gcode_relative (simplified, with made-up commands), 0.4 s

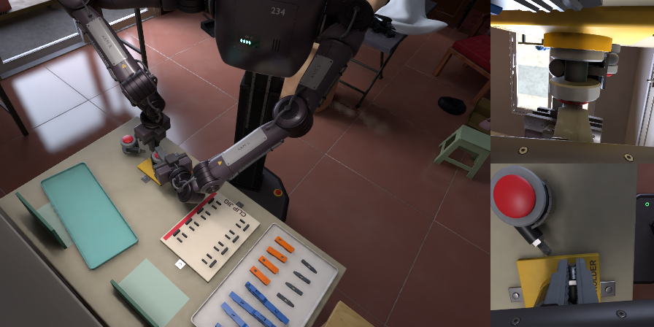R 288 -297 48, -3 -7 -100, -91 42 0, 8. L 329 -258 85, -65 -75 -12, 75 -66 2, 0. Base. Camera 973 92 908, -64 -7 -77, -23 97 10

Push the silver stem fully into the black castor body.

T1 G91 G1 X-11.4 Y-25.1 Z0.4 A0.0 B0.0 C0.0 S0.0
T2 G91 G1 X2.1 Y3.0 Z7.9 A0.0 B0.0 C0.0 S0.9
M100 (base) 0.5 1.3 0.3
